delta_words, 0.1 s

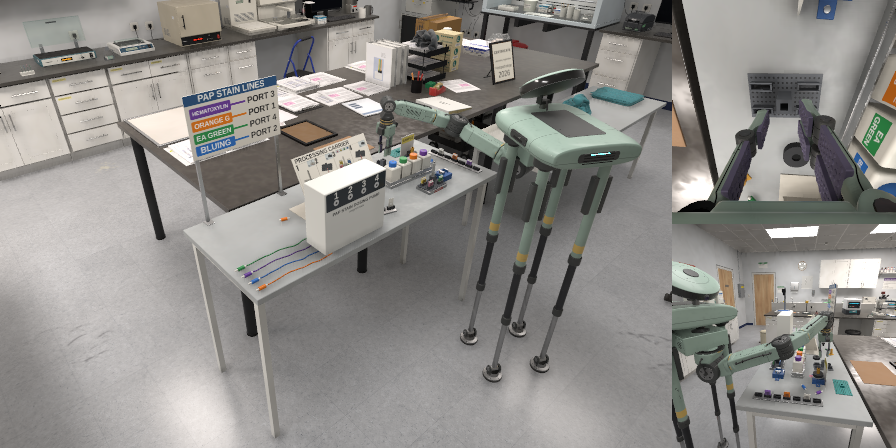R 239 1033 2243, -3 100 1, 70 3 -71, 34. Base. Camera 2023, 0 55 83, 100 1 0

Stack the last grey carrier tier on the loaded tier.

R left 2 down 13 away 2 tipnear 1 tipright 2 B500500500
